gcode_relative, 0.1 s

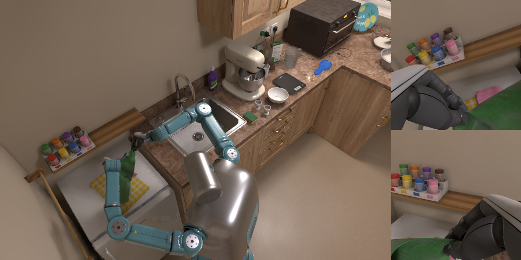R 584 -110 1181, 35 51 -78, 88 -47 8, 0, tips 14 39 125, 20 48 125, 5 47 125. L 614 28 1173, 1 -31 -95, -99 10 -4, 0, tips 14 -40 125, 21 -52 126, 4 -51 126. Base. Camera -193 579 2399, 32 -58 -75, -91 -41 -6

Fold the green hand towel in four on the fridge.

G4 P0
